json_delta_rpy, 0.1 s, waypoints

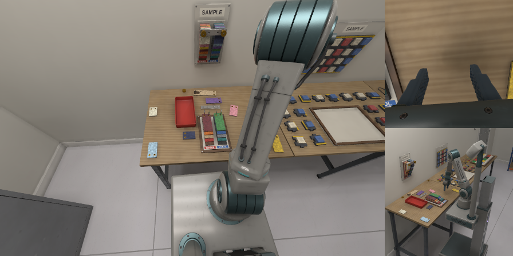R 392 -208 79, 11 0 -99, -7 -100 0, 59. Base. Head -5 56. Camera -6 143 695, 56 -5 -83, -9 -100 0

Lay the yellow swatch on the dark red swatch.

{"arm": {"position": {"x": -47.5, "y": -91.4, "z": 0.1}, "rotation": {"roll": -0.4, "pitch": 0.5, "yaw": -1.8}}, "base": {"forward": 0.5, "left": 0.0, "turn_left": 0.0}, "head": {"pan": -0.2, "tilt": 0.0}}
